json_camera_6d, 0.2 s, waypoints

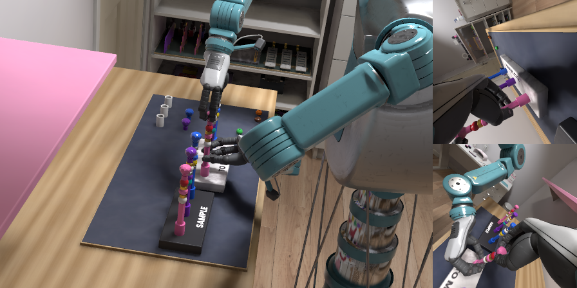R -10 -70 1642, -10 86 50, -28 46 -85, 16, tips 16 31 124, 21 61 125, 4 62 125. L -19 29 1698, -95 18 23, -12 48 -87, 5, tips 13 -36 123, 20 -56 125, 3 -56 126. Base. Camera 939, 10 -87 -49
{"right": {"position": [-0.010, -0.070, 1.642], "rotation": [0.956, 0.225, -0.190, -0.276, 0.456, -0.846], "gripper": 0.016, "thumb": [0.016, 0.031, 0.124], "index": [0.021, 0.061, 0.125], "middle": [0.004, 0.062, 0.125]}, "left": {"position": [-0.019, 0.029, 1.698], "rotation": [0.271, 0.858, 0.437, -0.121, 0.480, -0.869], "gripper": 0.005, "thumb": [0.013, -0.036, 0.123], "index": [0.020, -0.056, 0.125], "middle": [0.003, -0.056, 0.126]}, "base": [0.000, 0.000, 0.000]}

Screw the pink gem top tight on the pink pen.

{"right": {"position": [-0.012, -0.070, 1.641], "rotation": [0.635, 0.436, -0.638, -0.766, 0.247, -0.594], "gripper": 0.001, "thumb": [0.015, 0.037, 0.123], "index": [0.021, 0.057, 0.124], "middle": [0.004, 0.058, 0.124]}, "left": {"position": [-0.018, 0.035, 1.699], "rotation": [0.278, 0.857, 0.434, -0.119, 0.479, -0.870], "gripper": 0.000, "thumb": [0.018, -0.067, 0.108], "index": [0.019, -0.035, 0.115], "middle": [0.005, -0.044, 0.119]}, "base": [0.000, 0.000, 0.000]}
